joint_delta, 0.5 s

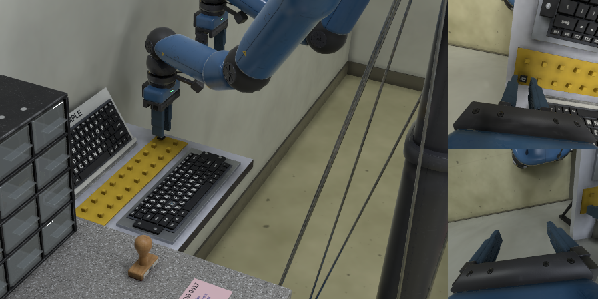R joints 6 14 97 0 -111 -6, 511 -260 146, 0 0 -100, 0 100 0, 94. L joints -29 27 57 0 -84 29, 529 -33 40, 0 0 -100, -1 100 0, 25. Torso joints 831. Base. Camera -233 1360 952, 33 -79 -52, -91 -42 5

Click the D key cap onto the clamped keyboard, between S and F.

L500508459500533500500
